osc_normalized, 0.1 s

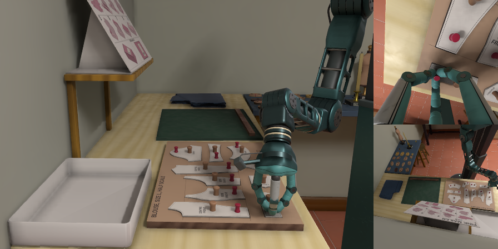R -101 414 34, 0 0 -100, 76 -64 0, 4, tips 0 -8 151, 10 6 150, -10 6 151. Base. Camera -716 971 455, 85 -46 -27, -47 -88 0

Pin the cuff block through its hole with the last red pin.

[0.000, 0.000, 0.000, 0.000, 0.000, 0.000, 0.90, 0.000, -0.027, 0.012, 0.031, 0.022, 0.016, -0.030, 0.022, 0.015, 0.000, 0.000, 0.000]
